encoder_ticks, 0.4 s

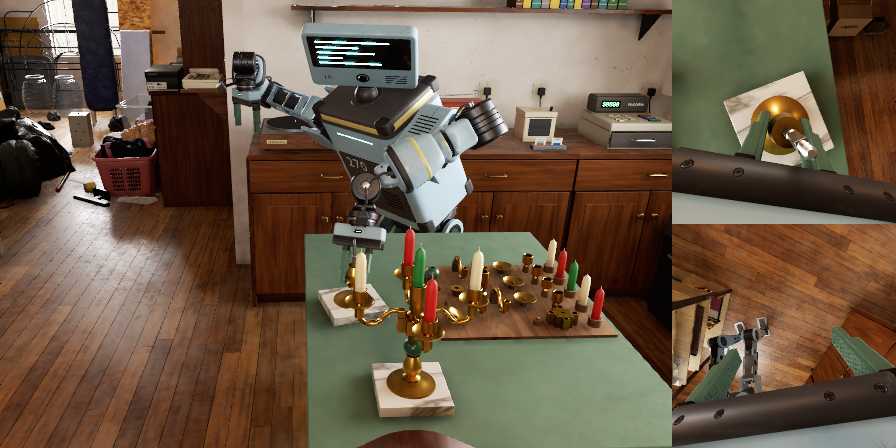R joints 158 83 -91 127 -63 116 -130, 320 -388 234, 0 0 -100, 0 -100 0, 110. L joints -12 126 23 103 82 -53 -102, 567 466 75, 37 27 -89, 56 -83 -1, 34. Torso joints 365. Base. Camera 1362 1376 702, -58 -72 -38, -78 63 1
3848,2997,1009,3495,1336,3362,571,110,1916,3484,2313,3218,2985,1440,889,34,365,0,0,2048

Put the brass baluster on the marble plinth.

3848,2997,1009,3495,1337,3362,571,110,1879,3488,2307,3218,2952,1470,922,0,365,0,0,2048
